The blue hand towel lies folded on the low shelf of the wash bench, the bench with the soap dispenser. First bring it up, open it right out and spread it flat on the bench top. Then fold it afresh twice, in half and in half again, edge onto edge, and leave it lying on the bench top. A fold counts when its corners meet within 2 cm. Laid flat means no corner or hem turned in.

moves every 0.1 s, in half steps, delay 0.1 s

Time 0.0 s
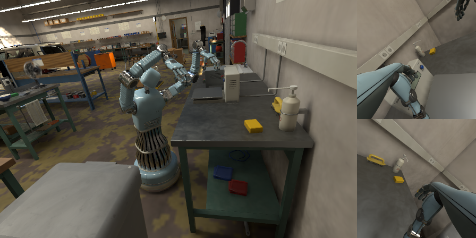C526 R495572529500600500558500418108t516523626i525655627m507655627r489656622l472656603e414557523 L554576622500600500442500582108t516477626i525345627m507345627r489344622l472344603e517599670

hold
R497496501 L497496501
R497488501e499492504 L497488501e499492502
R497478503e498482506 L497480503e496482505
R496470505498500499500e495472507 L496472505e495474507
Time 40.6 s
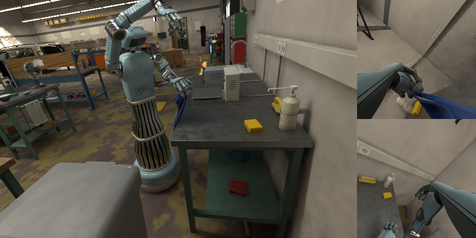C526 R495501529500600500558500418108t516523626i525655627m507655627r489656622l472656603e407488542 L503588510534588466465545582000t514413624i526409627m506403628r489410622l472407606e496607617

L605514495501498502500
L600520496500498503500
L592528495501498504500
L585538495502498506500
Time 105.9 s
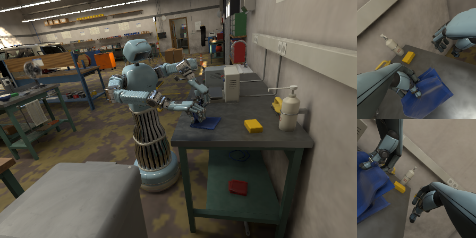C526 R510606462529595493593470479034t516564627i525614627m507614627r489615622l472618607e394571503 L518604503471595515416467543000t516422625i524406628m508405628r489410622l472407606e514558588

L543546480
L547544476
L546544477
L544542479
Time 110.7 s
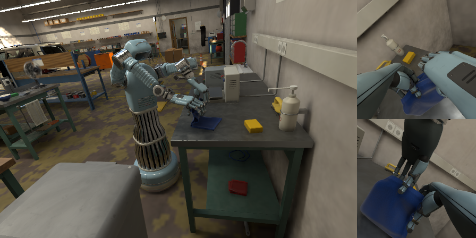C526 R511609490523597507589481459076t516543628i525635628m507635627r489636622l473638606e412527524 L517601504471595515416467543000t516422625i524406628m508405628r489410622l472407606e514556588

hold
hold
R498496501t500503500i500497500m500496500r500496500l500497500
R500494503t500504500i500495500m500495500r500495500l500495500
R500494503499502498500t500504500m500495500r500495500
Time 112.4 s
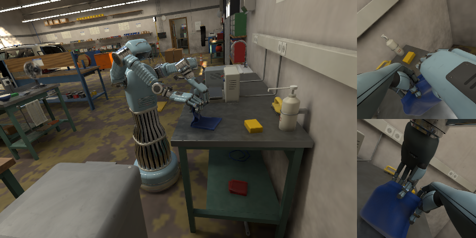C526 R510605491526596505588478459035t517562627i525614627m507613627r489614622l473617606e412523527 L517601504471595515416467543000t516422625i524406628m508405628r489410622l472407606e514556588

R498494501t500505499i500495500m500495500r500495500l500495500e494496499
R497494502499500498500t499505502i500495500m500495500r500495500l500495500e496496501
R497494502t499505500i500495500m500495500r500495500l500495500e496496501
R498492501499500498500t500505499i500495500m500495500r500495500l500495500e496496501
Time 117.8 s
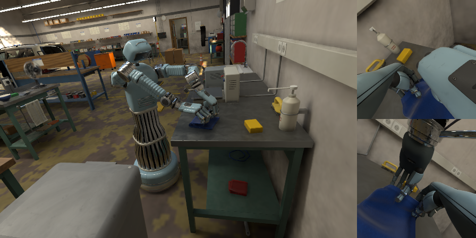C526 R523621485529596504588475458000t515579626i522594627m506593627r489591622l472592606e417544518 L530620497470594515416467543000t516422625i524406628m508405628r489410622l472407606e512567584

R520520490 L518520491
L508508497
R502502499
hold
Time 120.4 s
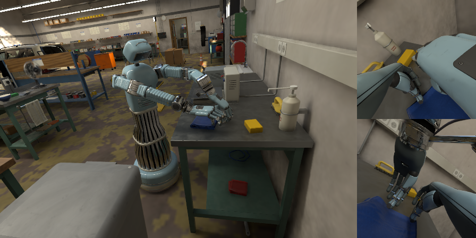C526 R540621477535593502586468460033t516565627i525614627m506614627r489614622l472617606e424572518 L547625493473595514416469544032t516435627i525386627m506386627r489386622l472383606e506570577

R481456482494496499500 L507454520494508489500
R460444478491492502500 L502438542492512486500
R438442472490490503500 L494434560488518481500
R424452470490488507500 L485440569485522481500
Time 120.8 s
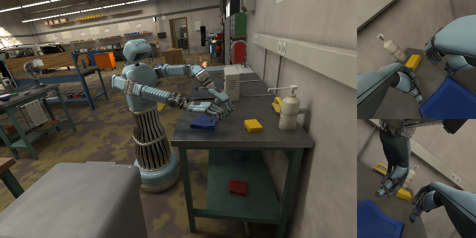C526 R532611472535594498588467466033t516565627i525614627m506614627r489614622l472617606e415565512 L548613500485598510417482553032t516435627i525386627m506386627r489386622l472383606e518564592

R426466473490488507500 L482456565484520479500e549478609
R440480481492488506500 L485470552485518481500e531484587
R464492490 L490488530493512490500e516492553
R488498497500498503500 L496498511499504498500
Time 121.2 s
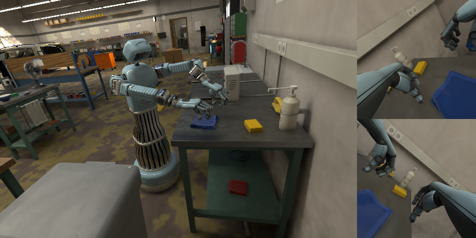C526 R520606467531595495591469474033t516565627i525614627m506614627r489614622l472617606e404563506 L546606510499600501423498564032t516435627i525386627m506386627r489386622l472383606e525561609

R500502500
hold
L496502498500498500500
L481514492500490500500
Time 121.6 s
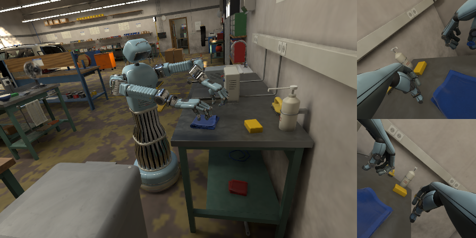C526 R519606467530595495592470475033t516565627i525614627m506614627r489614622l472617606e403563506 L546606511498600501423498564032t516435627i525386627m506386627r489386622l472383606e525561611

L466530486499482498500
L456538479499478498500
L457540477499476498500
L473542488499484498500
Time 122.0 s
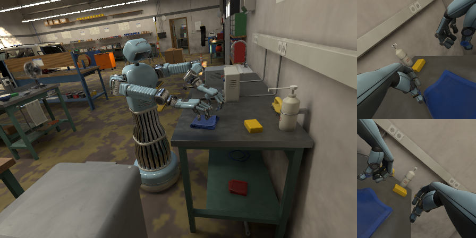C526 R519606467530595495592470474033t516565627i525614627m506614627r489614622l472617606e403563506 L537614506499600500414499551032t516435627i525386627m506386627r489386622l472383606e522565601

L492542499500494500500
L503534508
L507526510500500500500
L509522508e505504509
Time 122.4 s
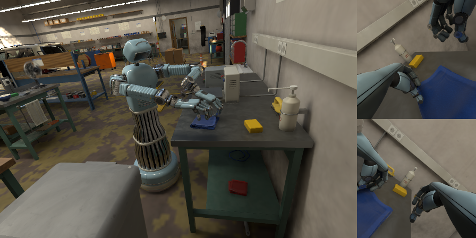C526 R519606467530595495592470475033t516565627i525614627m506614627r489614622l472617606e403563506 L537621507499600500413500549032t516435627i525386627m506386627r489386622l472383606e522569599

L509520508
L509516508
L506510508
L504504505
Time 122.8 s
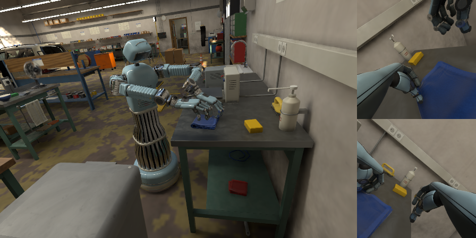C526 R519606467530595495592470474033t516565627i525614627m506614627r489614622l472617606e403563506 L539626508500600500413500549032t516435627i525386627m506386627r489386622l472383606e522570601

L504500505
L502486503
L502472503
L505458506500504500500
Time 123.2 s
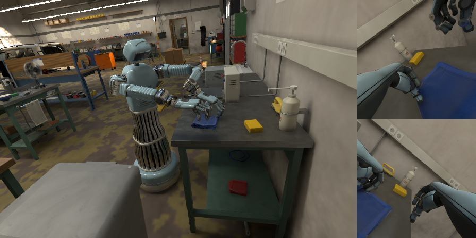C526 R519606467530595495592470474033t516565627i525614627m506614627r489614622l472617606e403563506 L540623509500600500413500549032t516435627i525386627m506386627r489386622l472383606e523569602

L511450511500506500500
L521442521500512500500
L529442528500518500500
L529446528500518500500e511464550
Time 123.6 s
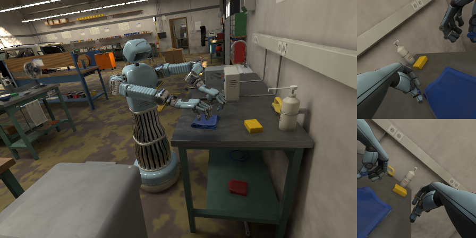C526 R519606467530595495592470474033t516565627i525614627m506614627r489614622l472617606e403563506 L543613512500600500416500555032t516435627i525386627m506386627r489386622l472383606e525565607

L524454522500514500500e507474542
L513474513e504488525
L504494505500502500500
R500498500
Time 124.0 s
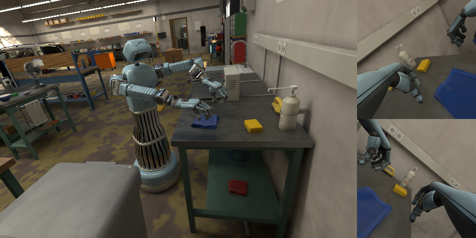C526 R519606467530595495592470475033t516565627i525614627m506614627r489614622l472617606e403563506 L547605516500600500421500562032t516435627i525386627m506386627r489386622l472383606e526560616

hold
hold
hold
hold
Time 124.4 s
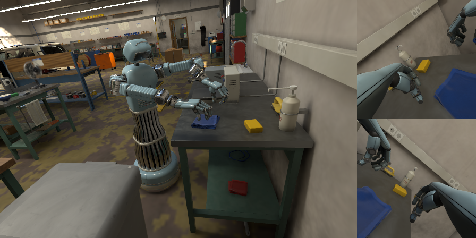C526 R519606467530595495592470474033t516565627i525614627m506614627r489614622l472617606e403563506 L547605516500600500421500562032t516435627i525386627m506386627r489386622l472383606e526560616

hold
hold
hold
hold
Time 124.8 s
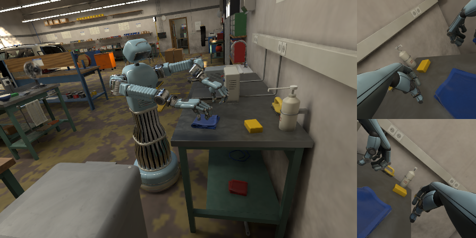C526 R519606467530595495592470474033t516565627i525614627m506614627r489614622l472617606e403563506 L547605516500600500421500562032t516435627i525386627m506386627r489386622l472383606e526560616

done
